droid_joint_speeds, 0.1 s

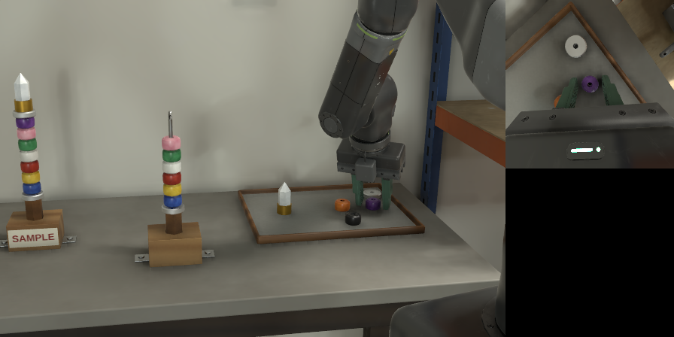R joints 8 69 75 -35 23 -111, 691 -192 24, 25 -26 -93, -73 -68 0, 39. Torso joints 527. Camera -311 465 465, 88 -37 -31, -38 -92 0

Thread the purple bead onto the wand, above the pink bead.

[0.00, 0.00, 0.00, 0.00, 0.00, 0.00, 1.00, 0.000]
